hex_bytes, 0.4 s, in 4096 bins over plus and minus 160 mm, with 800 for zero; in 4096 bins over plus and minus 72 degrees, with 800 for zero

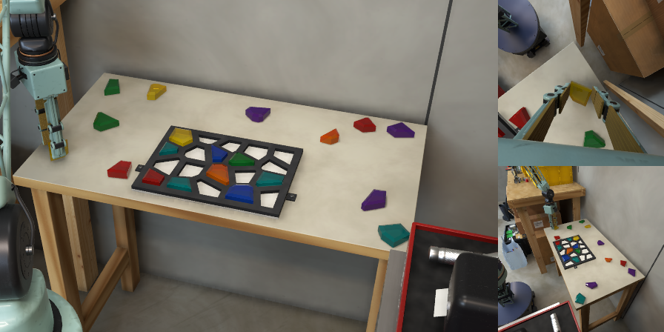R -469 1050 1484, 0 100 0, -53 0 85, 57. Camera 1935, 1 60 80, 100 -2 0

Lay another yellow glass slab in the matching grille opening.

7D47D26CD7FF80180EC1D
